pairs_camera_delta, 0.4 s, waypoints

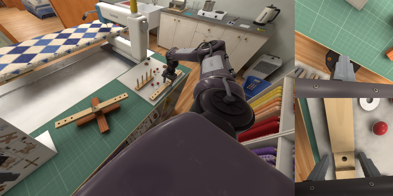R 182 -132 880, 0 58 81, -75 -54 39, 62. L -422 245 306, -1 58 81, 28 -78 56, 0. Base. Head -44 54. Camera 659, 0 -58 -81

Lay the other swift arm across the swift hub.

R: position x=+0 y=+0 z=+0 rotation rx=-0.1 ry=-0.2 rz=-0.3 grip=-40 | L: position x=+0 y=+0 z=+0 | base forward=+0 left=+0 turn_left=+0.0
